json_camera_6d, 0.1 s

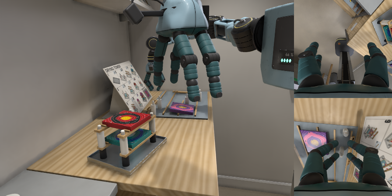R 42 -54 1042, 6 96 26, -98 1 20, 20, tips 19 -18 131, 19 18 131, -19 18 131, -19 -18 131. L 60 -25 346, 6 96 26, -34 -23 91, 112, tips 19 66 131, 19 -66 131, -19 -66 131, -19 66 131. Base. Camera 372, -6 -96 -26
{"right": {"position": [0.042, -0.054, 1.042], "rotation": [-0.192, 0.264, -0.945, -0.979, 0.012, 0.202], "gripper": 0.020, "thumb": [0.019, -0.018, 0.131], "index": [0.019, 0.018, 0.131], "middle": [-0.019, 0.018, 0.131], "ring": [-0.019, -0.018, 0.131]}, "left": {"position": [0.060, -0.025, 0.346], "rotation": [-0.938, 0.147, -0.313, -0.340, -0.225, 0.913], "gripper": 0.112, "thumb": [0.019, 0.066, 0.131], "index": [0.019, -0.066, 0.131], "middle": [-0.019, -0.066, 0.131], "ring": [-0.019, 0.066, 0.131]}, "base": [0.000, 0.000, 0.000]}

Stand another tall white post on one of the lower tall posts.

{"right": {"position": [0.059, -0.058, 1.090], "rotation": [-0.270, 0.267, -0.925, -0.961, -0.015, 0.276], "gripper": 0.020, "thumb": [0.019, -0.019, 0.131], "index": [0.019, 0.018, 0.131], "middle": [-0.019, 0.018, 0.131], "ring": [-0.019, -0.018, 0.131]}, "left": {"position": [0.060, -0.025, 0.346], "rotation": [-0.938, 0.148, -0.313, -0.340, -0.224, 0.913], "gripper": 0.112, "thumb": [0.019, 0.066, 0.131], "index": [0.019, -0.066, 0.131], "middle": [-0.019, -0.066, 0.131], "ring": [-0.019, 0.066, 0.131]}, "base": [0.000, 0.000, 0.000]}
